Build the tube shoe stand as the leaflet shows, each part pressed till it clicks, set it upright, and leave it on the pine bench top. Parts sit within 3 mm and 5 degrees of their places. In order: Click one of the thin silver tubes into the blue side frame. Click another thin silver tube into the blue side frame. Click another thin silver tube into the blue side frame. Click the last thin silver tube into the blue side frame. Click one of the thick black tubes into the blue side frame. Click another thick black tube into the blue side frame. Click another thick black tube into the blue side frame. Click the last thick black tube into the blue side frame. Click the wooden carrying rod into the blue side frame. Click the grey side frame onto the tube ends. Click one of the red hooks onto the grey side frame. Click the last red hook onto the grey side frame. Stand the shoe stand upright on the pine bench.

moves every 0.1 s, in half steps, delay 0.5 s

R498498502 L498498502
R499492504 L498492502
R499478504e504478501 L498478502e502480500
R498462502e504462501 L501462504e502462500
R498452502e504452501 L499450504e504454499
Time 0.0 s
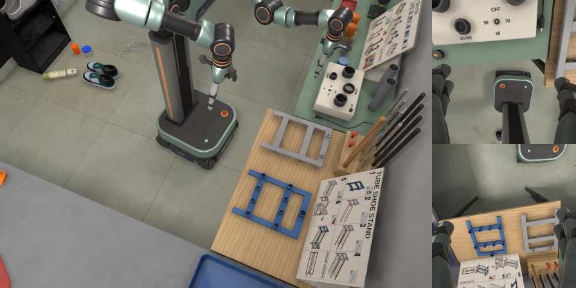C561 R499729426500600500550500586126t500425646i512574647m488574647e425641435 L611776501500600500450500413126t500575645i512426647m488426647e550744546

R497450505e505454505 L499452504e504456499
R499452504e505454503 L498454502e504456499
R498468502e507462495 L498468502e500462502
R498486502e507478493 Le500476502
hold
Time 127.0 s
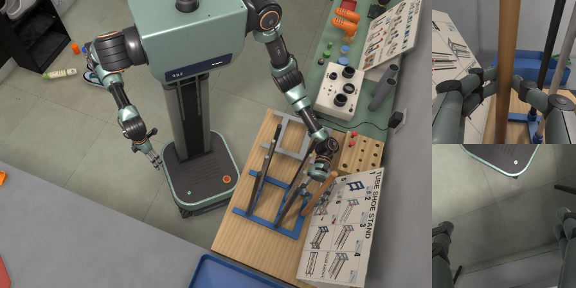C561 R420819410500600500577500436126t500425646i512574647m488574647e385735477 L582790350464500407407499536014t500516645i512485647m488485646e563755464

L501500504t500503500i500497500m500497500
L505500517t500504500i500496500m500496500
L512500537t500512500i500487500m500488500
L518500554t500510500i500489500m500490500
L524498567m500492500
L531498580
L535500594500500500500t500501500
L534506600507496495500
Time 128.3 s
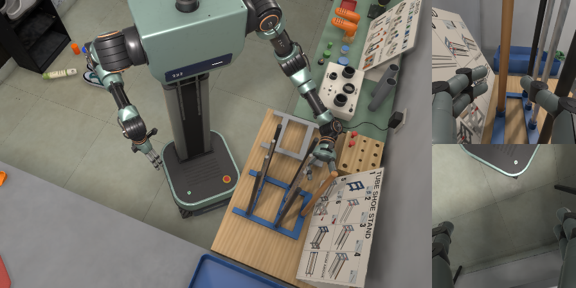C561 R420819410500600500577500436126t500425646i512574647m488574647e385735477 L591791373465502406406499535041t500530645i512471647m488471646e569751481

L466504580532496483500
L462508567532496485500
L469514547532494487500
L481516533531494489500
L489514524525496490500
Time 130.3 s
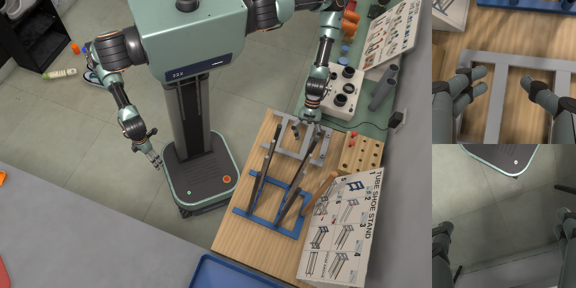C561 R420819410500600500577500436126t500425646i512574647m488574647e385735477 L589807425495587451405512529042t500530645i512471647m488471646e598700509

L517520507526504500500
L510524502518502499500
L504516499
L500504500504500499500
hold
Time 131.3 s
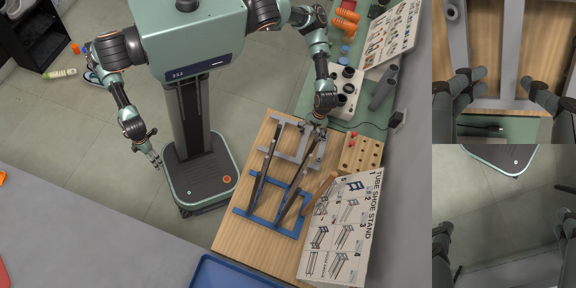C561 R420819410500600500577500436126t500425646i512574647m488574647e385735477 L596814433497600494408500538042t500530645i512471647m488471646e586725509

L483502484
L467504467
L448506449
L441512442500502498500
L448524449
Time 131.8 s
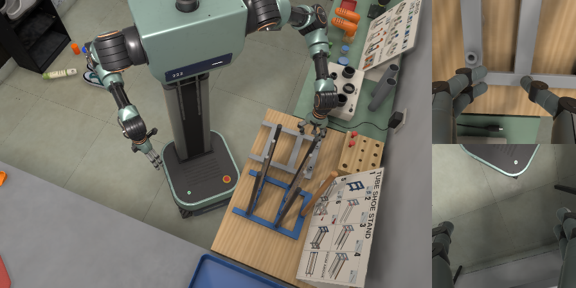C561 R420819410500600500577500436126t500425646i512574647m488574647e385735477 L596814433497600493407500538042t500530645i512471647m488471646e586725509

L465532467
L481536483
L493534495
L498522500
hold
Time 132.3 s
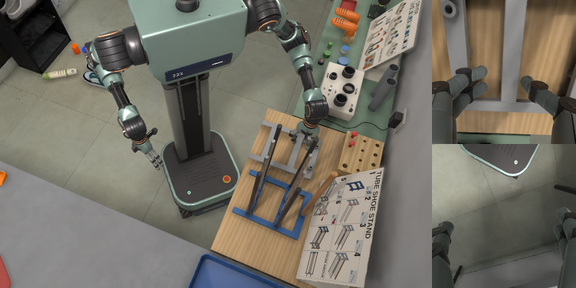C561 R420819410500600500577500436126t500425646i512574647m488574647e385735477 L584818421498600493408501539042t500530645i512471647m488471646e567746501

L500500500500500500500
hold
Lt500496500i500505499m500504500
L500500498t500495500i500506499m500505500
L500502498
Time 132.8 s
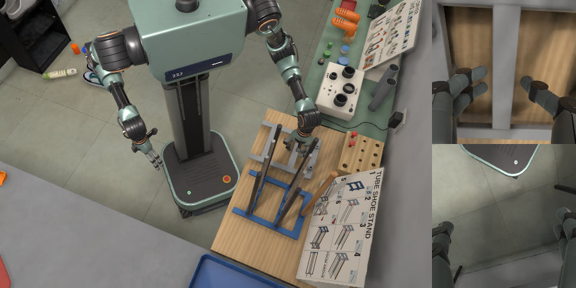C561 R420819410500600500577500436126t500425646i512574647m488574647e385735477 L582825418498600493408500539042t500530645i512471647m488471646e560751497

Lt500495500i500504500m500505500
Lt500496500i500504500m500505500
Lt500496500i500504500
Lt500496500i500504500m500505500
Lt500501500i500501500m500501500
Lt500487495i500509497m500510497
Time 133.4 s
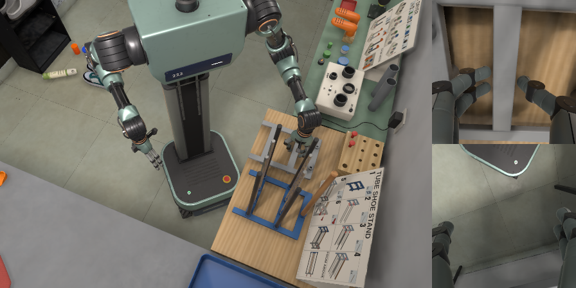C561 R420819410500600500577500436126t500425646i512574647m488574647e385735477 L582825418498600493408500539032t500525645i512476646m488476646e560752496

Lt500474488i500519492m500520492
L498496500t500465481i500527488m500527488
L498476500
L500452500m500527488
L502438498i500527489
L506428497i500527488
L519418489
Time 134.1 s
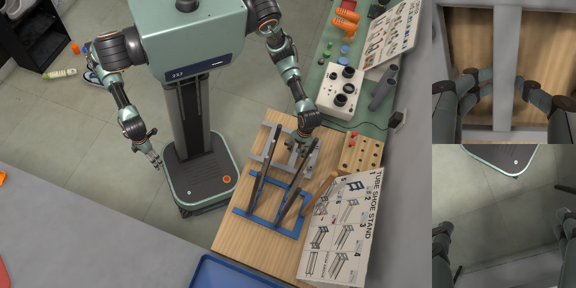C561 R420819410500600500577500436126t500425646i512574647m488574647e385735477 L582826418498600493408500539022t500520645i512480646m488481646e560752496

L535412480
L547406475
L552404472500498500500
L552404472
L553406474500498502500
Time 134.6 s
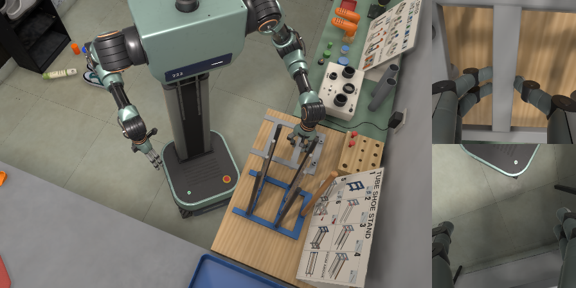C561 R420819410500600500577500436126t500425646i512574647m488574647e385735477 L583811418498600493408501539021t500519644i512480646m488481646e567747499

L551406476
L551406476
L551406476
L551406478
L552404482500498500500
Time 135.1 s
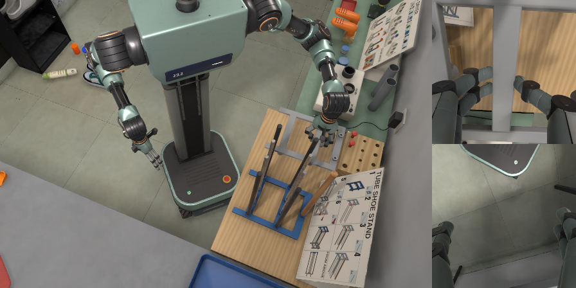C561 R420819410500600500577500436126t500425646i512574647m488574647e385735477 L596786411498600493407501538021t500519644i512480646m488481646e589732494

L550402486
L546406495
L541410504
L528430510
L516450510
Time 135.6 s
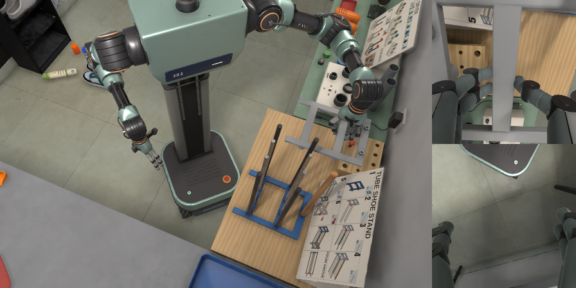C561 R420819410500600500577500436126t500425646i512574647m488574647e385735477 L611761404497600493407500537021t500519644i512481646m488481646e601717486

L507474507
hold
hold
hold
hold
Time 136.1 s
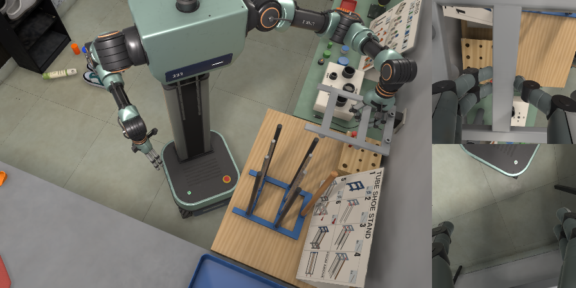C561 R420819410500600500577500436126t500425646i512574647m488574647e385735477 L622739404497600493407500537021t500519644i512480646m488481646e606709480

L496496501
R498496500 L496492501
R498486500e500486500 L496484501m500528487e500488500
R498472500e500470500 L496470501e500470500
R496460503e500458500 L498456500e500458500
R496450503e498456500 L498446502e502458498
R498448500e496456501 L496446503e501458496
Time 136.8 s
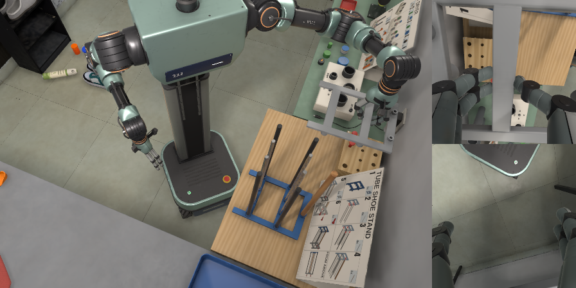C561 R420819410500600500577500436126t500425646i512574647m488574647e385735477 L622737404497600493407500537021t500519644i512480646m488481646e607707480

R498452500e498458500 L496450501e500460498
R498458500e500460500 L496454501e500460498
R498460500e500460500 L498456500e500460498
R498460500e500460500 L498458500e500460500
R498460500e500460500 L496458501e500460500
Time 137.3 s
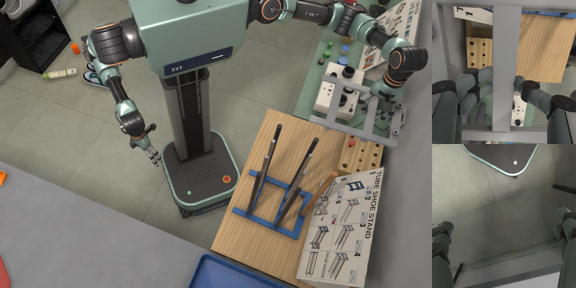C561 R420808410500600500577500436126t500425646i512574647m488574647e385727477 L623727405497600493407500537021t500519644i512480646m488481646e607699480

R498460500e500460500 L496458503e500458500
R498460500e502460500 L496456503e500458500
R498462500e502460500 L496458501e500460500
R498468500e504462499 L496464501e498460502
R498482500e504472499 L498478500e499470504
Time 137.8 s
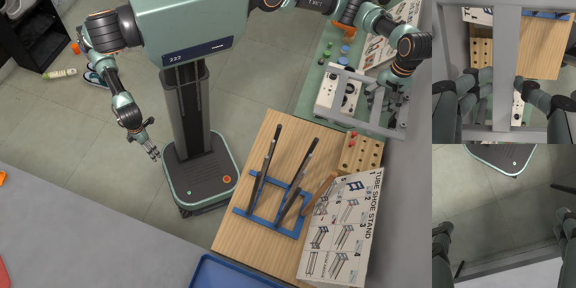C561 R420797410500600500577500436126t500425646i512574647m488574647e385715477 L622716404497600493407500537021t500519644i512480646m488481646e607688480

hold
hold
R498498500
hold
hold
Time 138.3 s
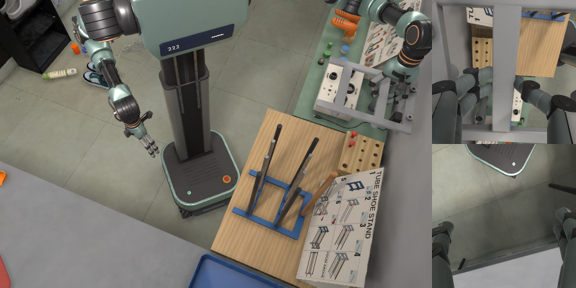C561 R420787410501600500577500436126t500425646i512574647m488574647e385705477 L622706404497600493407500537021t500519644i512480646m488481646e607677480

L496496503 B499498497
B495491488
B488480473
R490500502 B481469459
B475460446
B471455438
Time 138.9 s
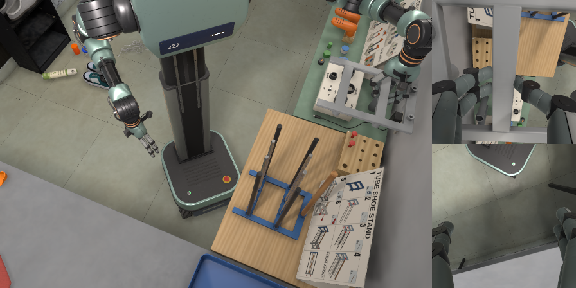C561 R420787410500600500577500436126t500425646i512574647m488574647e386703477 L623706404497600493407500537021t500519644i512480646m488481646e607676480

B467450430
B465449427
B465449427
B468452432
B473458440
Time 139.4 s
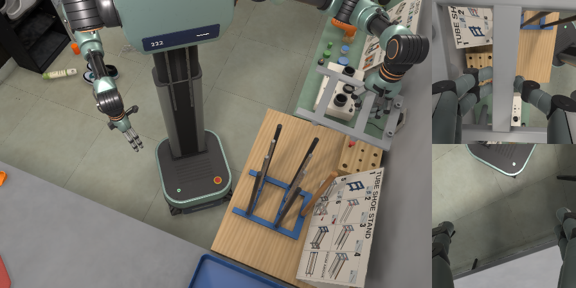C561 R401787419500600500569500428126t500425646i512574647m488574647e372703489 L601706390496600494412500547021t500519644i512480646m488481646e594675467

Lt500468483 B477465449
B483474462
B490483476
hold
hold
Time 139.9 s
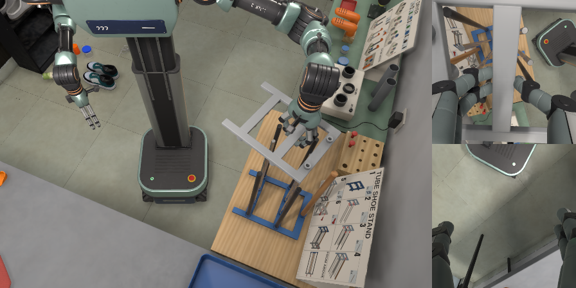C561 R359787448501600500548500412126t500425646i512574647m488574647e352703523 L545705368495600495427500569021t500519644i512480646m488481646e559675444

hold
hold
hold
hold
hold
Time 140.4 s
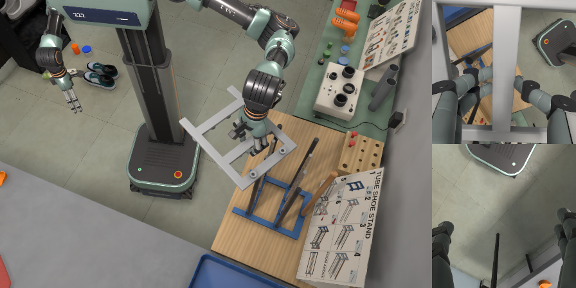C561 R343787466501600500536499407126t500425646i512574647m488574647e346703540 L517705363495600495436501577021t500519644i512481646m488481646e541675436

hold
hold
hold
L519502491500494500500
L538506482500488500500
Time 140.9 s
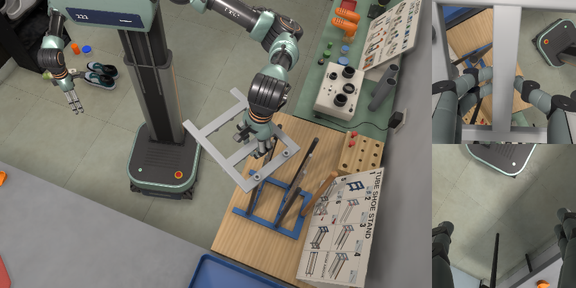C561 R344787464500600500537500407126t500425646i512574647m488574647e346703540 L519706362494600496436500577021t500519644i512481646m488481646e541675436

L561510476500482500500
L582510477500476498500
L595508483500472498500
L602506490498472498500
L603508496498470498500
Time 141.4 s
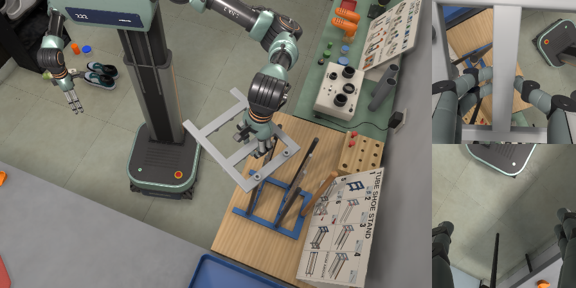C561 R344787465500600500537500407126t500425646i512574647m488574647e346703540 L520706361495600495435500576021t500519644i512481646m488481646e541676436

L598512503500470498500
L582512508500474498500
L562514509498480498500
L536518509
L513520506500496498500
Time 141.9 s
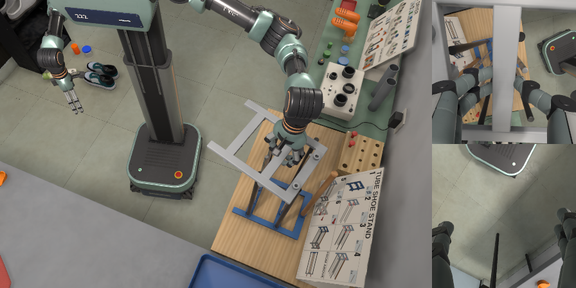C561 R344787465500600500537500407126t500425646i512574647m488574647e346703540 L543709355496600494420500560021t500519644i512481646m488481646e541674435

hold
L498502502
hold
hold
hold
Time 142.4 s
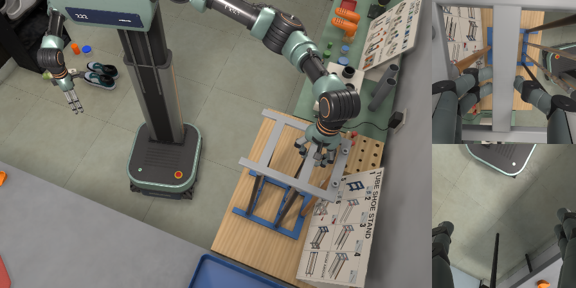C561 R344787465500600500537500407126t500425646i512574647m488574647e346703540 L563715356497600493409501542021t500519644i512481646m488481646e542672435

hold
L496494503
L494494501
hold
L496496503
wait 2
L497496507
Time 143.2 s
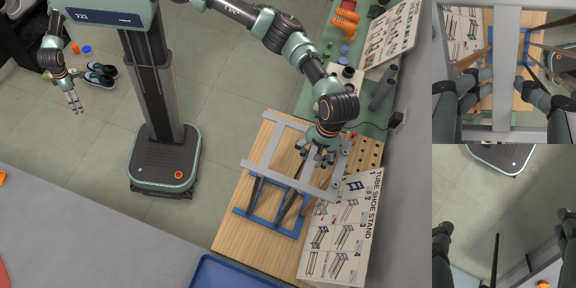C561 R344787465500600500537500407126t500425646i512574647m488574647e346703540 L564716357498600493409501542021t500519644i512481646m488481646e542673435

L495498507
L495502507
L497508505
L498510502
L498510502
L498506502
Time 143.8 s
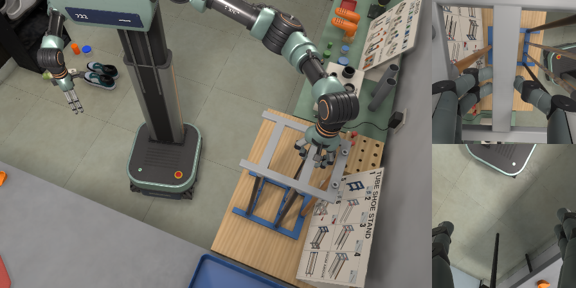C561 R344787465500600500537500407126t500425646i512574647m488574647e346703540 L563716357498600493409501542021t500519644i512481646m488481646e542672436

hold
hold
hold
L496502503
L496508503
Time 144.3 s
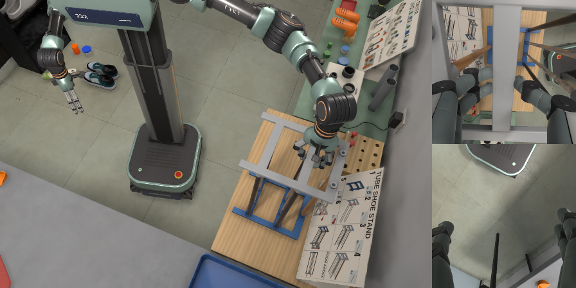C561 R344787465500600500537500407126t500425646i512574647m488574647e346703540 L563719357498600493409501542021t500519644i512481646m488481646e543673437

L498512502
L498512502
L496512503
L497516505t500469484i500528488m500529487
L498520502
L498526502502500502500
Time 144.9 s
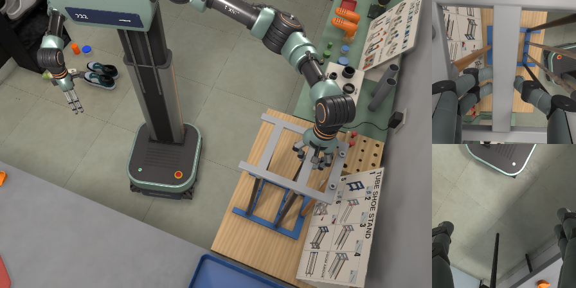C561 R344787465500600500537500407126t500425646i512574647m488574647e346703540 L563721357498600493409501542021t500519644i512481646m488481646e542673437

L498532502t500468482i500527489m500527488
L498536502
hold
L500532502
L500516502
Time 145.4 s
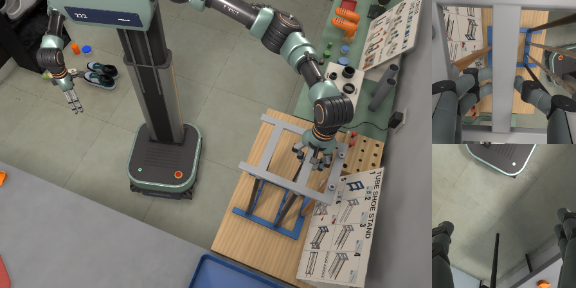C561 R344787465501600500537500407126t500425646i512574647m488574647e346703540 L563722357499600492409502542021t500519644i512480646m488481646e542674437

L500500502
L500498502
hold
hold
hold
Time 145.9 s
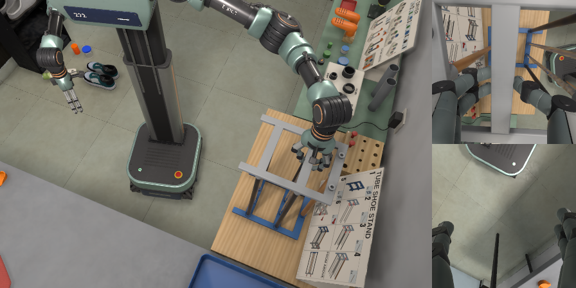C561 R343788465501600500537499407126t500425646i512574647m488574647e346703540 L563723357499600492409503542021t500518643i512479646m488480646e542675437

L498486502503502504500
L496472501503504506500
L487472494501512504500
L474478490500522502500
L466484487500528500500
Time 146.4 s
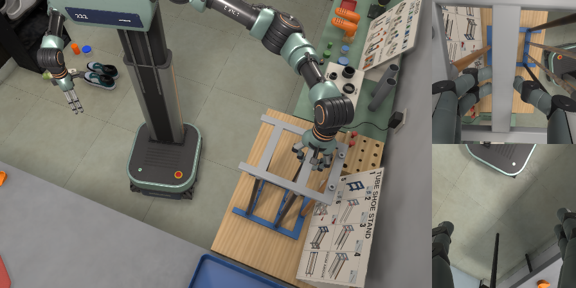C561 R344787465500600500537500407126t500425646i512574647m488574647e346703540 L563722357498600493409501542021t500518644i512480646m488480646e542674437

L465480485500532500500t500466480i500525489m500526489
L467484483500532502500
L469488482500532502500
L473492484500532502500
L475492484502532500500
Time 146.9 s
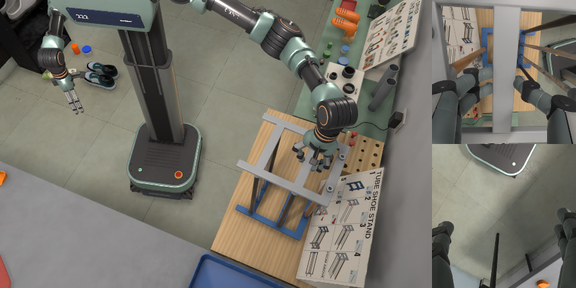C561 R345787464500600500537500407126t500425646i512574647m488574647e346703540 L561720355495600495413498550022t500519645i512481646m488481646e540676433

L475492484502532500500
L475490482500532500500
L477490481500534502500
L479492481502532502500
L483492480502532500500
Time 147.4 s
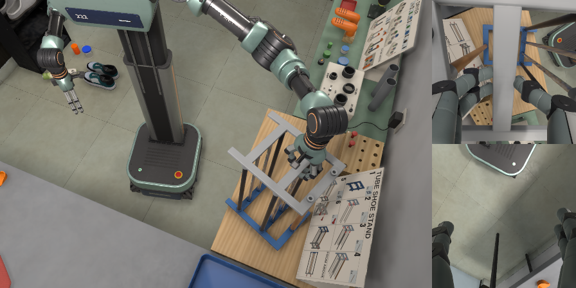C561 R344787464500600500537500407126t500425646i512574647m488574647e346703540 L553718349493600496432499573021t500519644i512481646m488481646e535680426

L485492480500532500500
L489490479500532500500
L491490481500532500500
L491490481500532500500
L491492481502532500500
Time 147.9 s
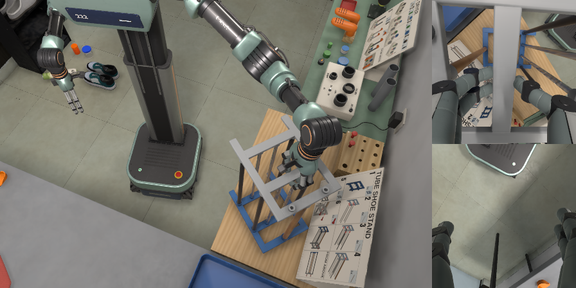C561 R344787464500600500537500407126t500425646i512574647m488574647e346703540 L548718343492600499457498590021t500519645i512481646m488481646e527682416

L491490481502532500500
L489490481500532498500
L487490484500532498500
L486492486500530500500
L484492490500528500500
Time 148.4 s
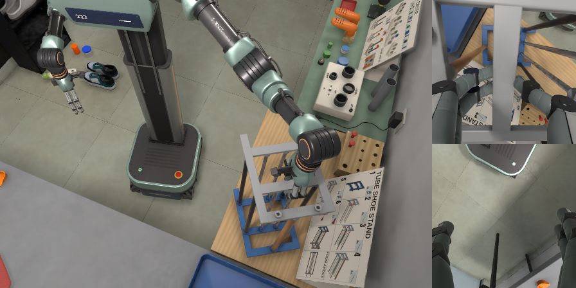C561 R344787464500600500537500407126t500425646i512574647m488574647e346703540 L546718337492600500487498599021t500519645i512481646m488481646e521680408

L483494493502528500500
L483494495502526498500
L483494495500522498500
L488500500500514498500
L492506503500508500500
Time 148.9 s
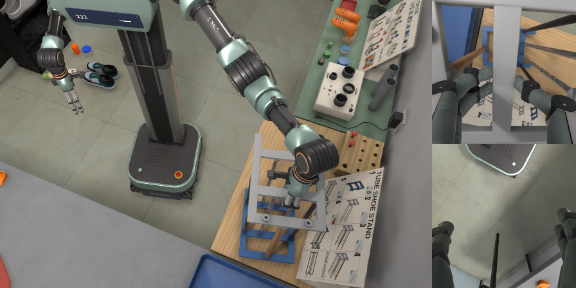C561 R344787464500600500537500407126t500425646i512574647m488574647e346703540 L544718330493600503517499599021t500519645i512481646m488481646e514674400

L495510505498504500500
L495510507
L499504506
L499500504500498500500
hold
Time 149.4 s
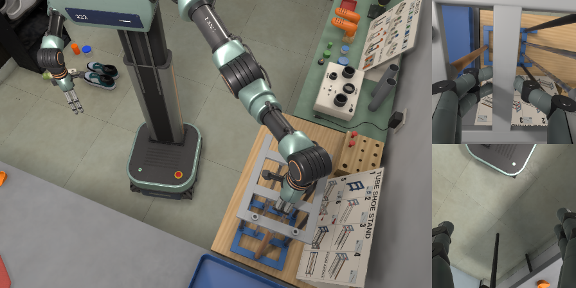C561 R344787464500600500537500407126t500425646i512574647m488574647e346703540 L540720328494600504537499593021t500519644i512481646m488481646e511673398

hold
L497502505498500500500t500482492i500513496m500514496
Lt500501500i500501500m500501500
Lt500502500i500499500m500499500
L499498504502500500500t500503500i500498500m500498500
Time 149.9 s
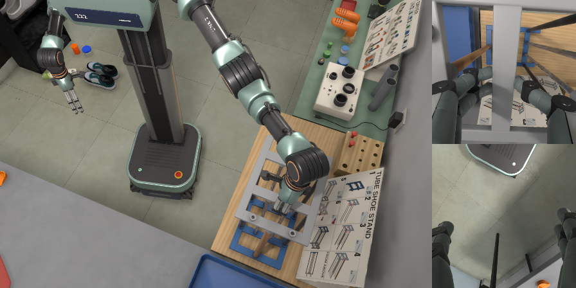C561 R344787465501600500537500407126t500425646i512574647m488574647e346703540 L540722328494600502539500592021t500519644i512480646m488480646e511674398

L499482504t500503500i500497500m500497500
L503464506500498500500t500507501i500494500m500494500
L517456516500492500500t500507501i500494500m500494500
L532460525500486500500
L548466533500482500500t500503500
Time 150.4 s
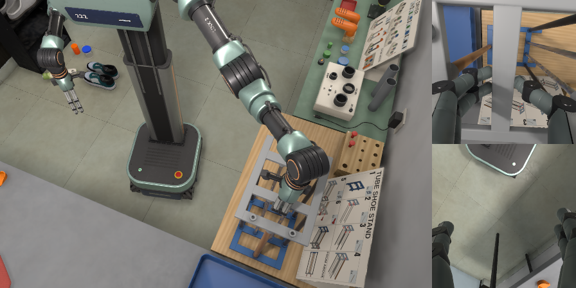C561 R344787465500600500537500407126t500425646i512574647m488574647e346703540 L540722328493600501539502592025t500521644i512479646m488479647e512676399

L559474540500476500500t500502500
L572478550500470500500
L581478556500464502500
L584482560500462502500
L580488561498462500500
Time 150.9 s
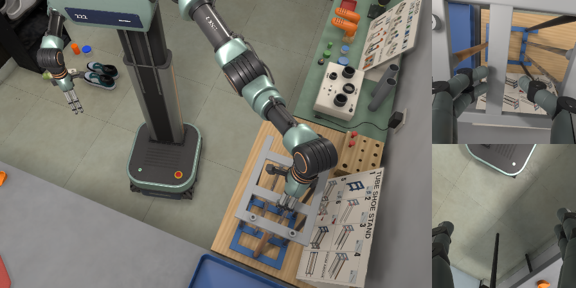C561 R344787465501600500537500407126t500425646i512574647m488574647e346703540 L544715330493600502534501594039t500528645i512472646m488472647e515673400

L574498563498464500500
L575506567498462500500
L572522572500464502500
L566538575498466502500
L556556572498470502500
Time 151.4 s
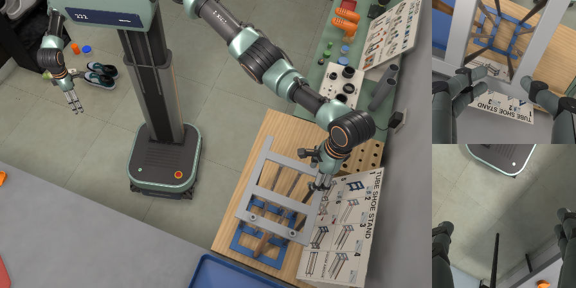C561 R344787465500600500537500407126t500425646i512574647m488574647e346703540 L564709343492600500505501600041t500530645i512471646m488471647e526669408

L541566567498478502500
L523576559499484504500
L510580551498490502500
L496588543498496502500
L484598541499498504500
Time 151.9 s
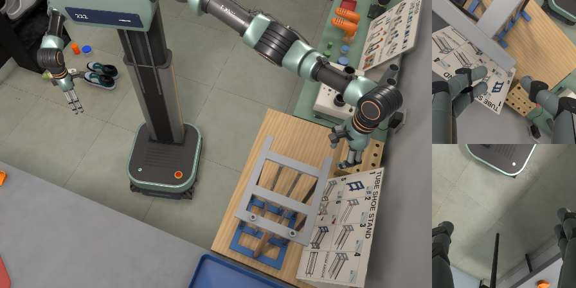C561 R344787465501600500537500407126t500425646i512574647m488574647e346703540 L584715361491600496471502596042t500530645i512471646m488471647e537668423

L471598535499498504500
L462596530499498504500
L451590526499496504500
L441588523498492502500
L433580522500486502500
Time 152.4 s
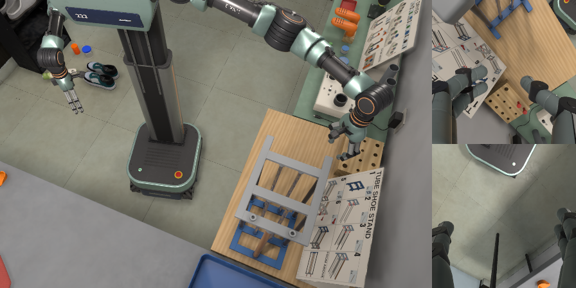C561 R344787465500600500537500407126t500425646i512574647m488574647e346703540 L590736376490599493458502591042t500530645i512471646m488471647e544672439

L424576522501480504500
L422566522498474502500
L422558522500472502500
L436544518500478502500
L453530513498484500500
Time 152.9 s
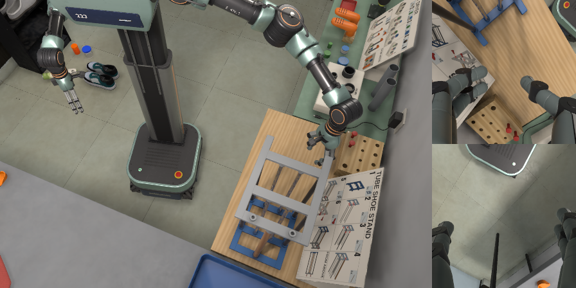C561 R344787465500600500537500407126t500425646i512574647m488574647e346703540 L580763383486599492455501589042t500530645i512471646m488471647e544677449

L475514508500492500500
hold
L498498500500500500500
hold
hold
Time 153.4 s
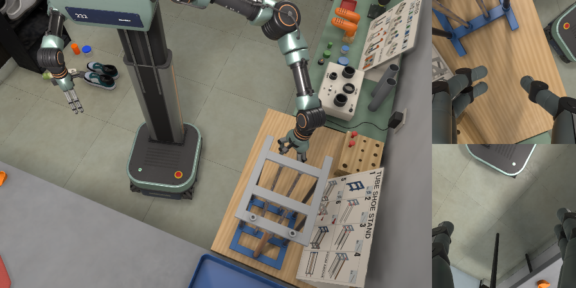C561 R344787465500600500537500407126t500425646i512574647m488574647e346703540 L560780388486598489437500577042t500530645i512471646m488471647e544681458

hold
hold
hold
L500498498
hold
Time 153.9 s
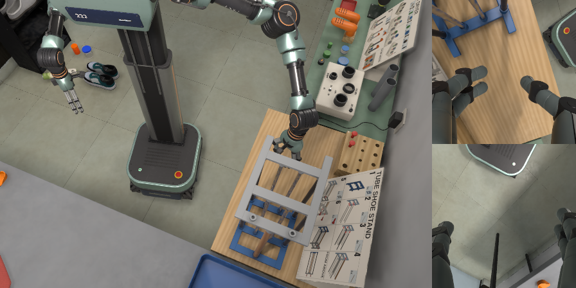C561 R344787465500600500537500407126t500425646i512574647m488574647e346703540 L557782389487598488434500575042t500530645i512471646m488471647e544681460

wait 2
B501502501
B503509507
B505521517
B508534526
B511546534
B513554540
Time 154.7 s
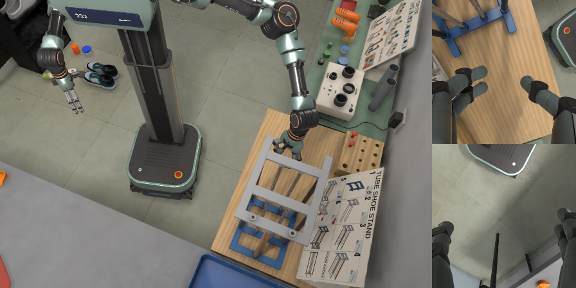C561 R344787465500600500537500407126t500425646i512574647m488574647e346703539 L558782389487598488434500575042t500530645i512471646m488471647e544682459

B514559544
B514561546
B514561547
B513556543
B512551539
